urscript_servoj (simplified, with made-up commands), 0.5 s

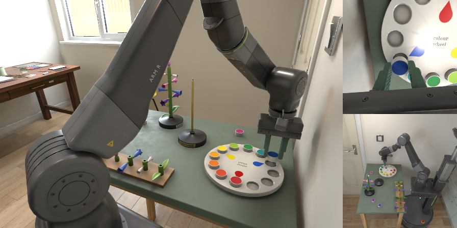R joints 25 48 79 0 53 -35, 526 -290 857, 0 0 -100, -17 98 0, 31. Torso joints 435. Base. Camera -90 -311 1258, 77 48 -43, 51 -86 -3
servoj([0.4376, 0.8422, 1.3801, 0.0009, 0.9186, -0.6124])
rq_move(183)
set_torso([0.435])
set_base([0.000, 0.000, 0.0000])

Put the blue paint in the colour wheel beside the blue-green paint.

servoj([0.4349, 0.8449, 1.3855, 0.0009, 0.9104, -0.6095])
rq_move(190)
set_base([0.000, 0.000, 0.0001])
